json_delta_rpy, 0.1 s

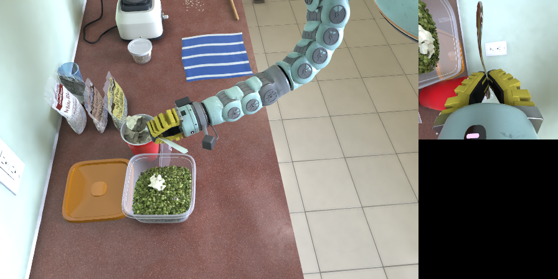R 373 461 165, 47 88 -6, -1 8 100, 0. Camera -25 715 802, 37 -42 -83, -76 -65 -2

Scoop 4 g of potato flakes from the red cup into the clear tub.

{"arm": {"position": {"x": -2.9, "y": 0.5, "z": 0.0}, "rotation": {"roll": 0.0, "pitch": 0.0, "yaw": 0.5}}}
